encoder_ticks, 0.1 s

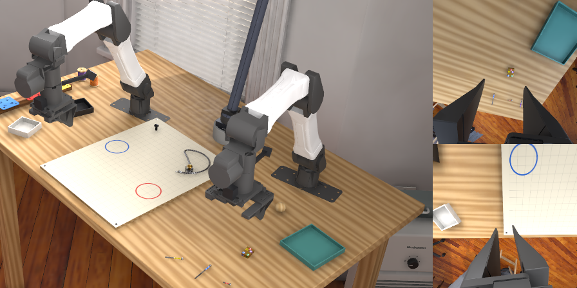R joints 1 27 70 85 90 2, 395 -292 116, -5 0 -100, 2 100 0, 28. L joints 2 26 73 82 91 -3, 399 296 110, -2 2 -100, 8 100 2, 75. Camera 1566 871 1131, -72 -42 -55, -55 83 8
2060,2359,2849,3019,3071,2076,28,2066,2343,2882,2978,3086,2016,75

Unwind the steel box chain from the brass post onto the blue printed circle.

2102,2321,2911,3001,3071,2111,24,2066,2343,2882,2978,3086,2016,75
